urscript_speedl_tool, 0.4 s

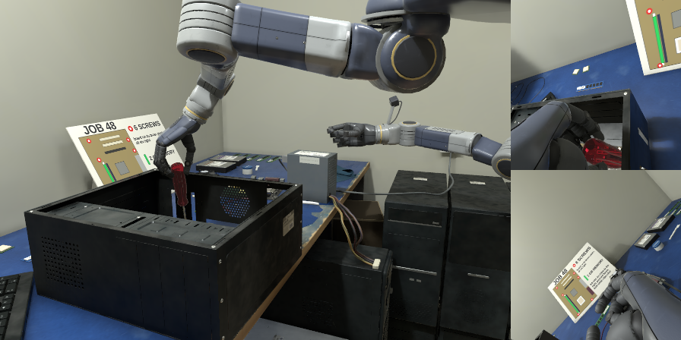R 233 185 1221, -85 5 -52, -52 -1 85, 8, tips 18 31 106, 18 63 108, 7 44 74, -10 40 66, -21 39 60. L -190 226 950, 6 99 9, 99 -7 10, 23, tips 11 -29 124, 23 -67 124, 4 -67 125, -13 -62 121, -28 -65 109. Base. Camera 411, 0 24 97, 100 2 0

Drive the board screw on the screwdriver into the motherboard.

speedl(in_tool([0.000, 0.000, 0.000, 0.00, 0.00, 0.00]), a=5) # right
rq_move(234) # right
set_thumb([0.000, 0.000, 0.000]) # right
set_index([0.000, 0.000, 0.000]) # right
set_middle([0.000, 0.000, 0.000]) # right
set_ring([0.000, 0.000, 0.000]) # right
set_little([0.000, 0.000, 0.000]) # right
speedl(in_tool([-0.004, -0.001, 0.001, 0.03, 0.01, 1.62]), a=5) # left
rq_move(233) # left
set_thumb([0.005, -0.002, 0.000]) # left
set_index([0.000, 0.000, 0.000]) # left
set_middle([0.000, 0.000, 0.000]) # left
set_ring([0.000, 0.000, 0.000]) # left
set_little([0.000, 0.000, 0.000]) # left
set_base([0.000, 0.000, 0.000])
